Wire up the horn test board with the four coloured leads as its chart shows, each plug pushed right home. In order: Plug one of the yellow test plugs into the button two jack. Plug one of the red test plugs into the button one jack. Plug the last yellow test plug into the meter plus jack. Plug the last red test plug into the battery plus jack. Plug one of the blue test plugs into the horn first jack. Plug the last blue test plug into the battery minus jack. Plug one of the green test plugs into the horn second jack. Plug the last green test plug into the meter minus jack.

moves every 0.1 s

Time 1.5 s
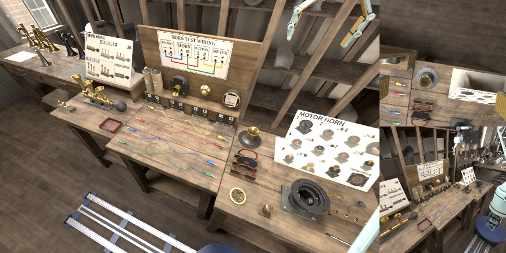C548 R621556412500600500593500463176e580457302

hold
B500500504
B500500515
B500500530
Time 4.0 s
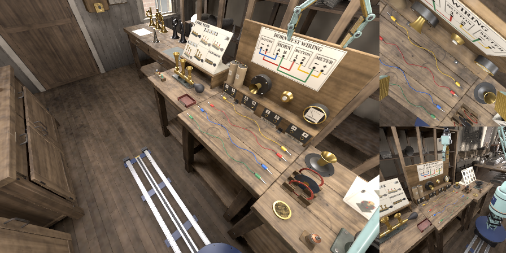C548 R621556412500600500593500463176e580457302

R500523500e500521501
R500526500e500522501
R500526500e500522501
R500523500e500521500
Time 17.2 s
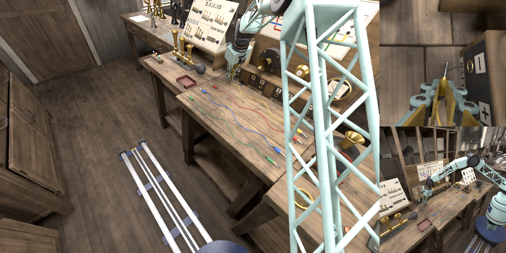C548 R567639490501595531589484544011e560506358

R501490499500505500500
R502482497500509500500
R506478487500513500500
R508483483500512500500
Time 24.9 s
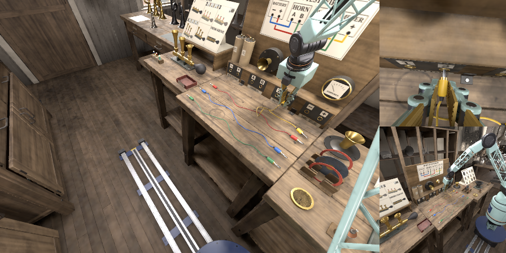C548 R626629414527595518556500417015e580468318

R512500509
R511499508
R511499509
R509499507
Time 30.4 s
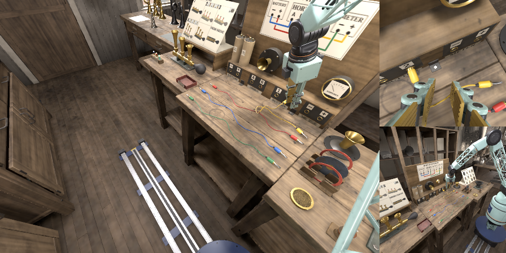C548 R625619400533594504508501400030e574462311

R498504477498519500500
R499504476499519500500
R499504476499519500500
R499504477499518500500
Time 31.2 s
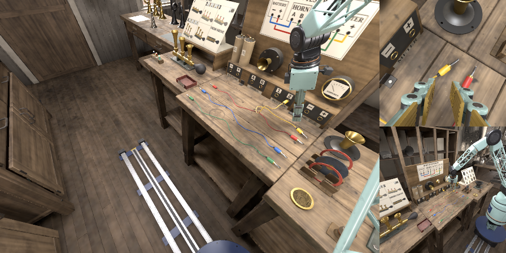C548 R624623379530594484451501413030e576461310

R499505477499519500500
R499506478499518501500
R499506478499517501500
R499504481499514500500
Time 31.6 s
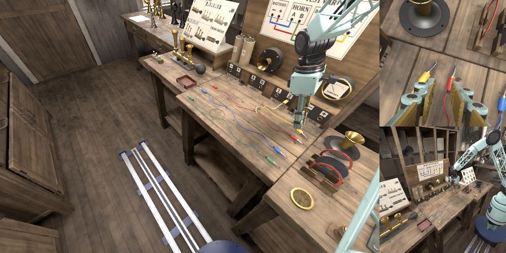C548 R623625369525594477430501429030e578461310

R498503487499511500500
R499502492499507500500
hold
R500500499499501501500
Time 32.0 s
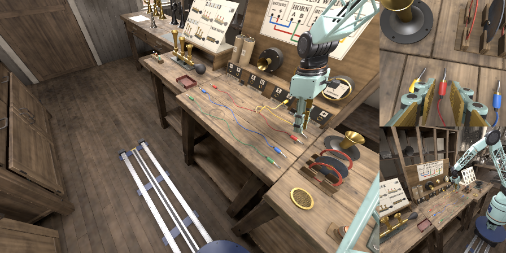C548 R623626365522594474422501437030e579462309

hold
hold
R500510500
R500520499
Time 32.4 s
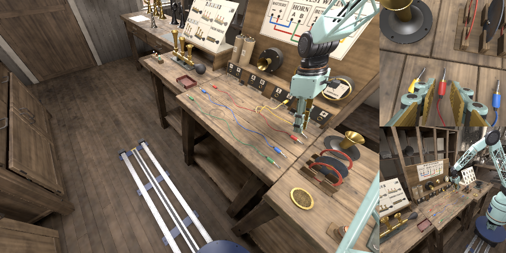C548 R623627365521594473422500437030e580462311

R500526499500501499500
R499525499
R500521500
R500516500
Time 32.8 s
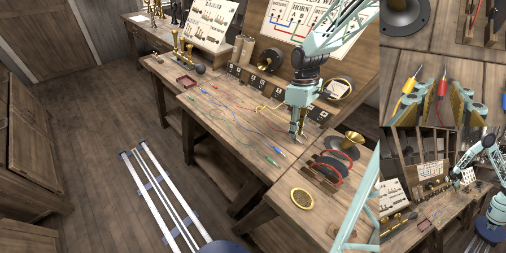C548 R623637365522594473421500438030e581467317

R500508500
hold
R500499500
hold
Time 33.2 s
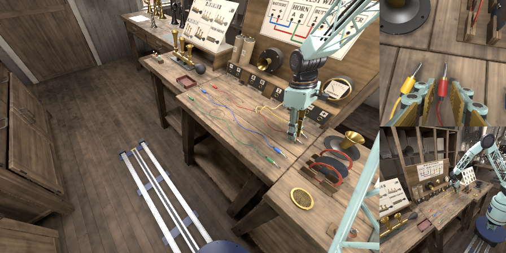C548 R623640365522594473421500438030e582468318

R500500500500500501470
hold
R500500500500500500500
hold
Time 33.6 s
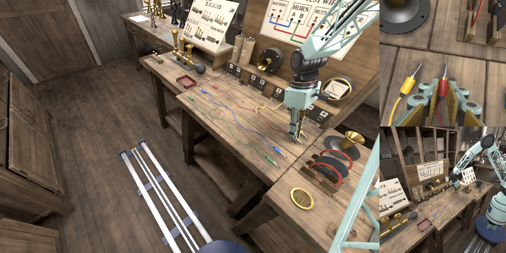C548 R623640365521594473421500438016e582468318

hold
hold
R500498500
R500486500500496500500
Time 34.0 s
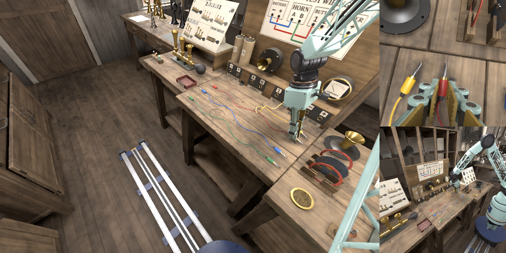C548 R623640365521594473421500438015e582468318

R500473502500491500500
R498467507500486500500
R496470514500483500500
R494478521499481500500
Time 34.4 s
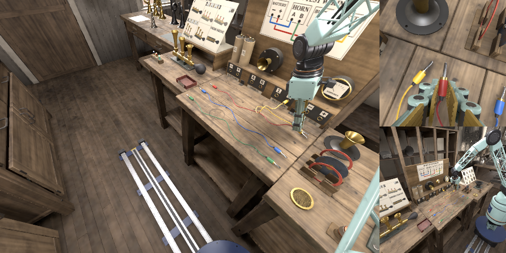C548 R622626369526594479437500422015e577461310

R493484525499480499500
R493490526499480499500
R492491526500480500500
R493493527501480500500
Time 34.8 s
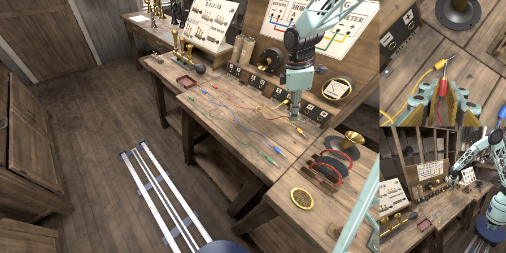C548 R619621380532594486463499407015e572460309

R493495526501481500500
R493497526501480500500
R493499527501480500500
R493500527502480500500
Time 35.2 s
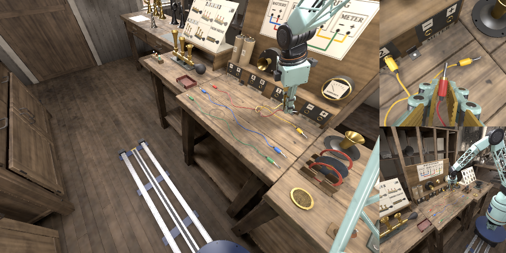C548 R616620392535594496491498400015e569461310

R492500526502480500500
R492500526501480501500
R492501526501480501500
R493503526501480500500
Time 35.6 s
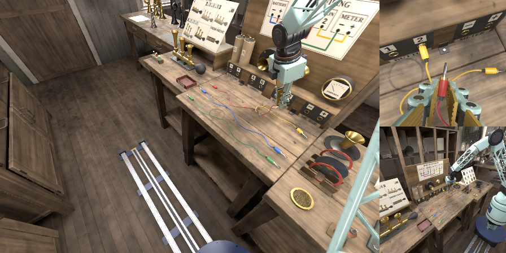C548 R612621403534594506521498402015e568462312

R493504526502480500500
R493505527502480501500
R493505526501480501500
R493506525501481501500
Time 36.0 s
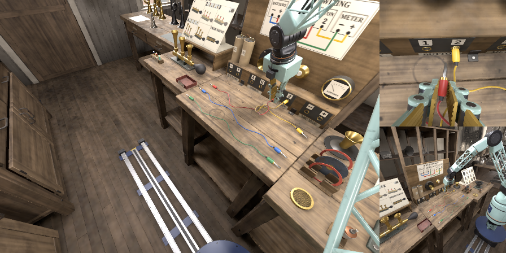C548 R609623414531594515548498412015e568463315

R495508524502483500500
R500514519502488500500
R504518513502494501500
R505513506501498501500
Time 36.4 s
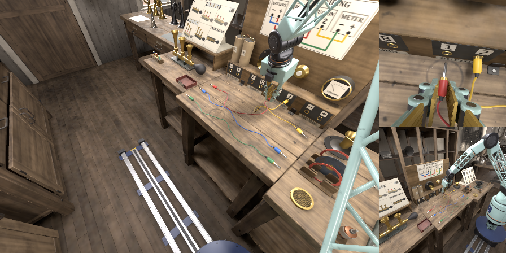C548 R609629421528594520561499420015e569467320

hold
hold
R500500500
hold
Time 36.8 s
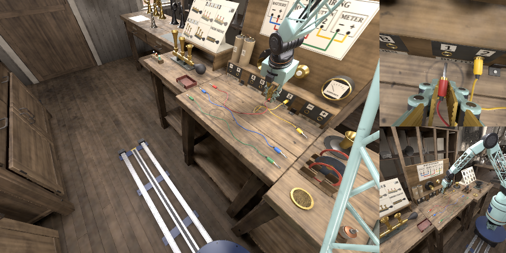C548 R610629421528594521561500421015e570468320

hold
hold
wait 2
R503500503501499500500
R507500506501499499500
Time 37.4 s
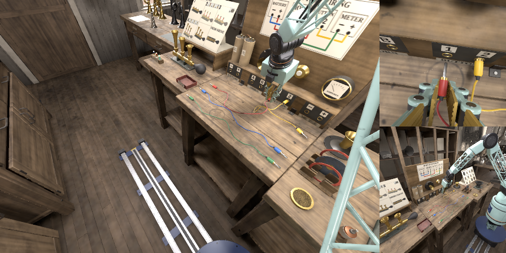C548 R611629422528594521561500421015e570468321

R508500506
R507500506
R506500505
R506501505
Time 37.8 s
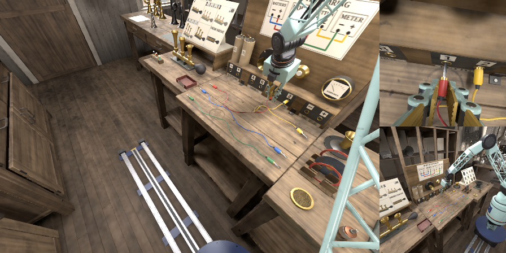C548 R614629424528594521561500421015e572469322

R507500505
R508500506
R510500508
R511500508
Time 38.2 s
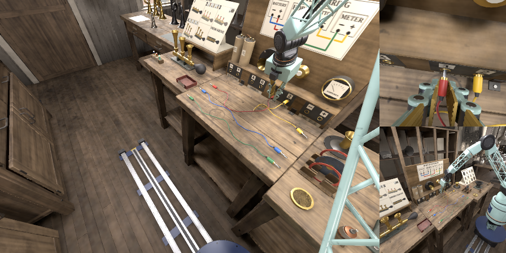C548 R617629427528594521561499421015e574471324

R511500509
R511499509
R510500509
R507500506
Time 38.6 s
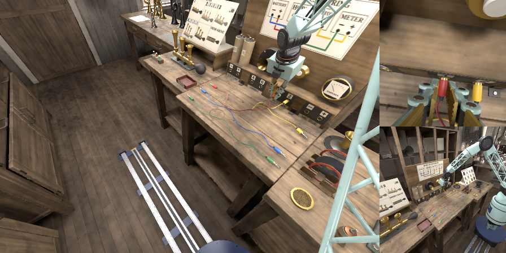C548 R619629429526594520561499421015e576472325

hold
R505500504
R503500503
R501500502
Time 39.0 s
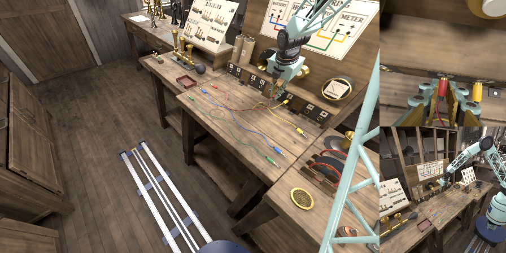C548 R619629429527594521561500421015e576472325

hold
hold
hold
R502500501501500500514
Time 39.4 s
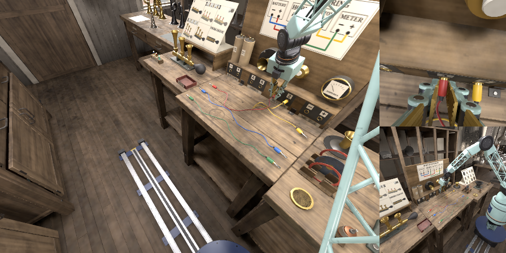C548 R619629429526594521562500421015e576472325

hold
hold
hold
hold
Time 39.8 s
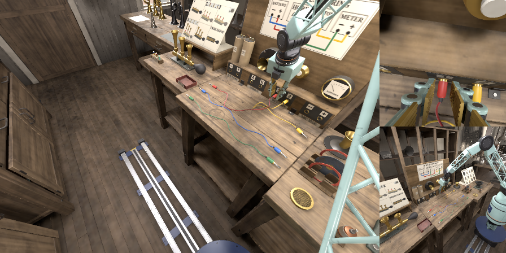C548 R620629429528594522561500421029e576472325

hold
R498493499500502500500
R494482496500506500500
R493474491500510500500
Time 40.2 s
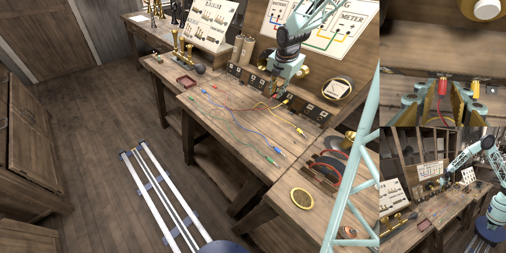C548 R619626428529594521558500419029e574470323

R494476487500514500500
R499484483499517500500
R502493481499519500500
R505500481499519500500
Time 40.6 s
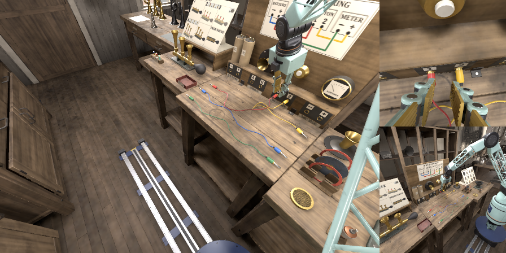C548 R618618421533594513535501406029e571466319

R505504481499519500500
R505503480499519500500
R506503480498519500500
R507502481498519500500
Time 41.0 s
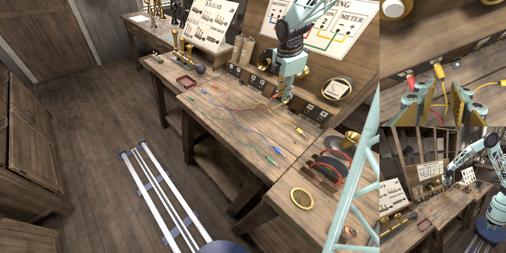C548 R620619413535594505511501401029e572467319

R507502482499519500500
R507502482499519499500
R508502482499519500500
R508501483499519500500
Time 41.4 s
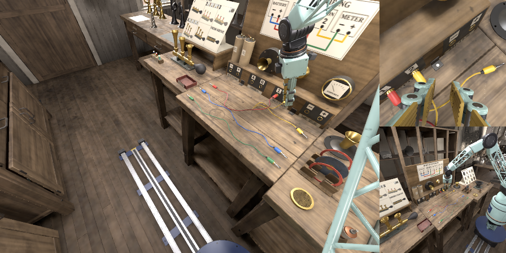C548 R623620405535594495483501402029e573468319

R509500483499518500500
R508501483499518500500
R509501483499518500500
R508501483499519500500
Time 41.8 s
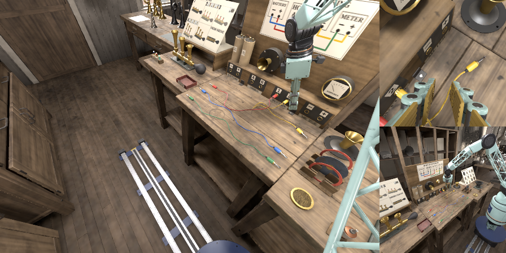C548 R626620398532594486457501410029e576468320

R508502483499519500500
R508503482499519500500
R508503482499518500500
R508504482499518500500
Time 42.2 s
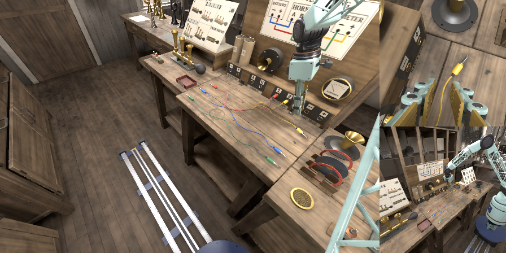C548 R630622390526594477431501427029e581470320

R508505483499519500500
R507505483500519501500
R508506482500518501500
R507506482499518500500
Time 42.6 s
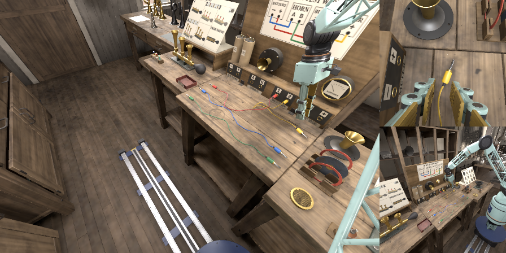C548 R633624382518594471414501449029e586471320

R506507484499517500500
R505506486500514500500
R504504489500511500500
R503502493499507500500
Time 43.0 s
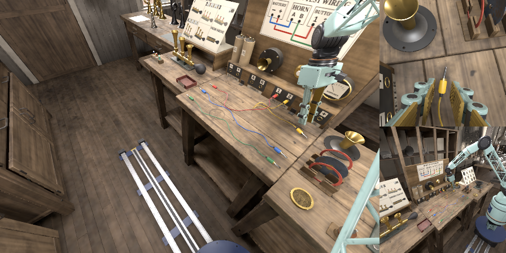C548 R635626377512594468406501467029e590471319

R501501497499503500500
hold
hold
hold
R500510500
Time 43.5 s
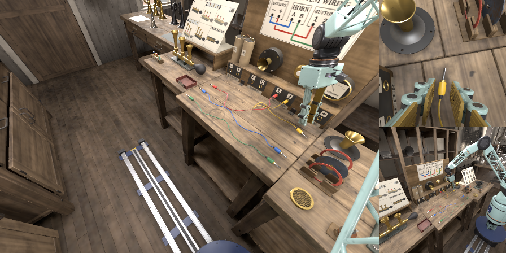C548 R635626376512594467405501468029e591472319

R500520500
R500526500
R500525499
R500521500501501500500
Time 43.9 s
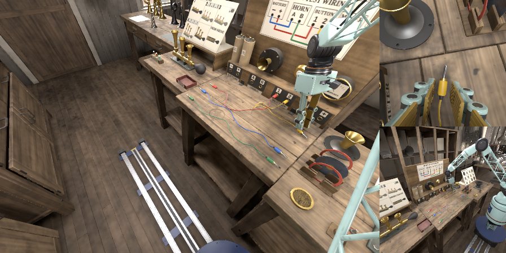C548 R636636376511594467405500468029e593476324

R500516500
R500508500
hold
hold
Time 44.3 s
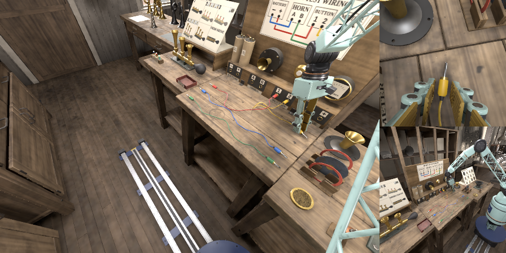C548 R636640376511594467405500469029e594478326

hold
hold
R500500500500500500471
hold
hold
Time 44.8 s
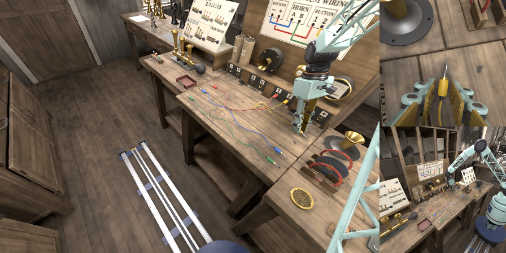C548 R636640376511594468405501469026e594478326

hold
hold
hold
R500493500500497500500
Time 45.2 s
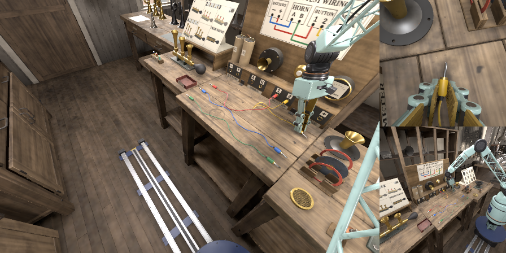C548 R636640376511594468405501469015e594478326

R500480500500494500500
R500472500500489500500
R501474499500485500500
R502482499499483500500
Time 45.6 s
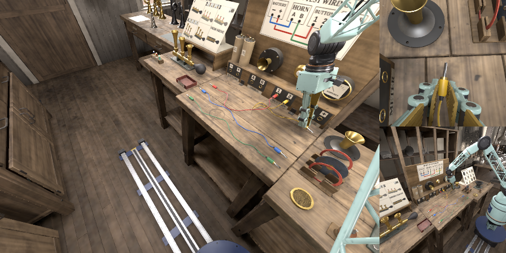C548 R636630376517594471412501452015e590472320

R503489499499482500500
R503494499499481500500
R503497498499481500500
R503498498500481499500
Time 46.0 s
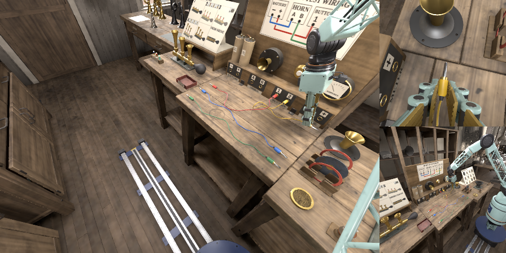C548 R637627375524594475429499429015e587468316

R503498499500482499500
R503498499501482500500
R503499499500481500500
R503498498500481500500
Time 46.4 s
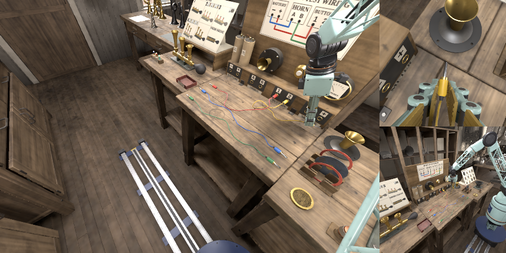C548 R638627375529594482448500414015e584464312

R503498498500481500500
R504498498501481500500
R503499499501482500500
R503498499500482500500
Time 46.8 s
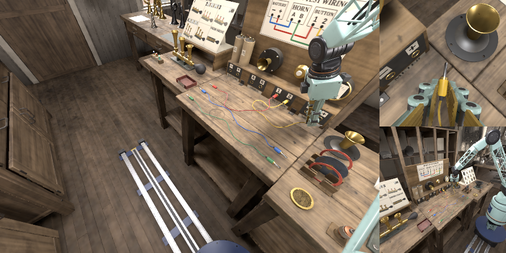C548 R640626374533594491474500403015e583461307

R503499499500481500500
R503498498500481500500
R503498498501482500500
R503498498500482501500
